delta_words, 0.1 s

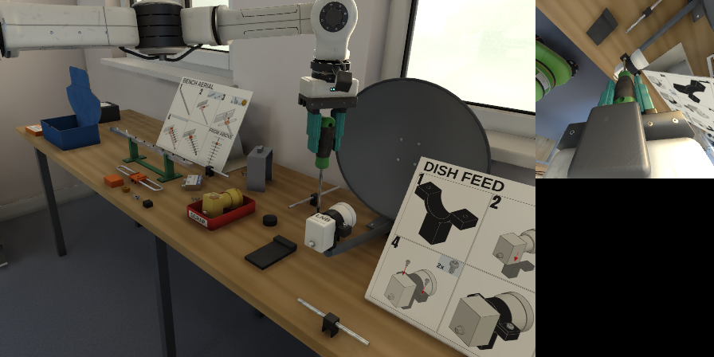R 112 233 713, 0 100 0, 96 0 29, 33. Base. Camera 526, 1 39 92, 100 -2 0

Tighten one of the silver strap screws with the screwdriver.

R down 2 ccw 1 close 33 B500500500
